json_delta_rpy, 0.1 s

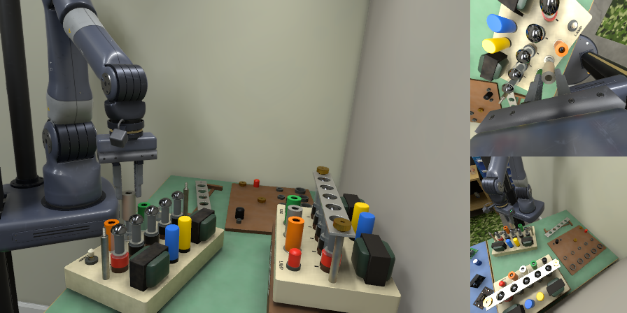R 155 -293 959, 1 0 -100, -100 3 -1, 27. Base. Camera 33 -991 1255, 44 85 -29, 89 -44 7

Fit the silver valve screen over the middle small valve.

{"arm": {"position": {"x": 0.2, "y": 0.4, "z": -9.6}, "grip": 0.17}}
